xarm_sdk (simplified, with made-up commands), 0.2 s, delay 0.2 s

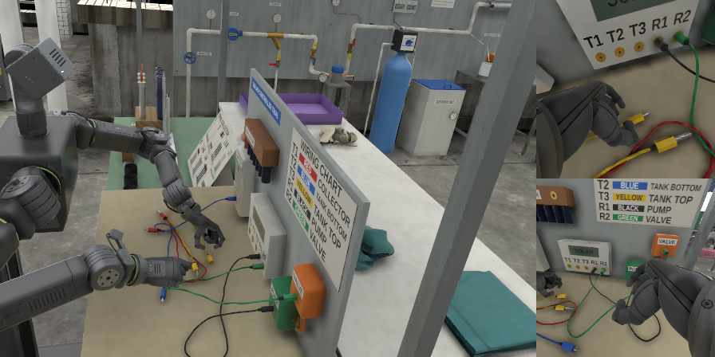R 373 -308 190, 29 60 -74, 96 -20 21, 15, tips 14 20 91, 14 59 91, 6 36 62, -8 34 55, -18 33 50. L 497 -36 35, -3 -46 -89, -98 -16 12, 15, tips 14 -20 91, 14 -59 91, 5 -37 62, -9 -34 55, -18 -33 50. Base. Camera 316 -1147 879, 26 85 -46, 96 -25 10
right.set_servo_cartesian([372.7, -308.5, 189.6, 164.5, -39.4, 87.9])
right.set_gripper_position(160)
right.move_thumb(14.4, 19.8, 90.7)
right.move_index(14.1, 58.9, 91.4)
right.move_middle(5.5, 36.2, 62.2)
right.move_ring(-8.3, 34.2, 55.2)
right.move_little(-18.1, 32.9, 50.3)
left.set_servo_cartesian([497.5, -35.8, 35.2, 172.3, -26.6, -77.1])
left.set_gripper_position(158)
left.move_thumb(13.8, -20.2, 90.5)
left.move_index(14.4, -59.0, 91.3)
left.move_middle(5.5, -36.7, 61.9)
left.move_ring(-8.6, -34.1, 55.4)
left.move_little(-17.8, -33.2, 50.1)
base.move(0.0, 0.0, 0.0)

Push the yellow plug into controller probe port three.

right.set_servo_cartesian([372.5, -308.2, 189.8, 164.5, -39.4, 88.0])
right.set_gripper_position(157)
right.move_thumb(14.5, 19.5, 90.8)
right.move_index(13.6, 59.4, 91.6)
right.move_middle(5.6, 36.2, 61.5)
right.move_ring(-8.3, 34.2, 55.3)
right.move_little(-17.9, 32.9, 50.4)
left.set_servo_cartesian([498.3, -42.4, 0.3, 172.5, -26.7, -77.0])
left.set_gripper_position(161)
left.move_thumb(13.3, -20.2, 90.5)
left.move_index(14.0, -59.3, 91.0)
left.move_middle(5.5, -36.8, 61.7)
left.move_ring(-8.7, -34.1, 55.1)
left.move_little(-17.8, -33.2, 49.6)
base.move(0.0, 0.1, 0.0)
